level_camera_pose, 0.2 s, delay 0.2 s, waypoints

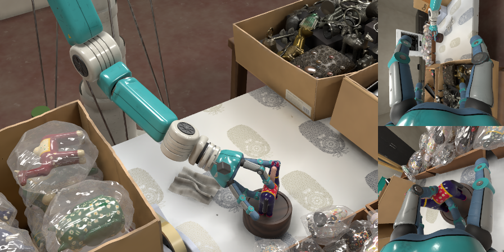R 148 948 834, 87 35 -36, -32 94 12, 21, tips 0 -15 121, 80 0 120, 0 20 122, -81 0 120. L 129 716 1463, -8 44 -89, -87 41 28, 126, tips 0 73 123, 73 0 123, 0 -73 123, -73 0 123. Camera 1054, -1 67 74, 100 2 0
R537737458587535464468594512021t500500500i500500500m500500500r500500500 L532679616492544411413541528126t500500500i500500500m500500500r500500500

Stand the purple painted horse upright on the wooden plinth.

R537737458587535464468594512024t500498500m500502500r498500500 L532679616492544410413541528126
